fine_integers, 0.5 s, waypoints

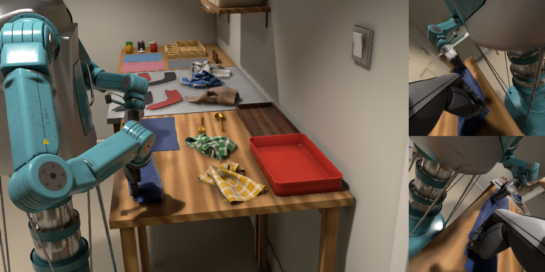R 246 -134 14, 1 0 -100, 0 100 0, 0, tips 16 39 122, 17 54 123, 7 45 63. L 241 108 30, -13 0 -99, 0 100 0, 0, tips 12 -39 125, 16 -52 126, 6 -45 63. Base. Camera 240 -1253 603, 17 92 -37, 98 -19 -3
24643,-13410,1366,-45,31355,-78,0,1643,3946,12226,1705,5353,12334,670,4466,6275,24083,10762,2954,73,-30071,-12,0,1241,-3894,12489,1649,-5195,12573,618,-4459,6305,0,0,0

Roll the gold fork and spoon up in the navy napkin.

24562,-13590,2029,-57,31990,-23,0,1745,5240,11724,1905,4111,11797,669,4466,6260,24100,10821,2904,73,-30069,-11,7,1717,-6180,11648,2025,-2942,11615,619,-4461,6294,58,26,0
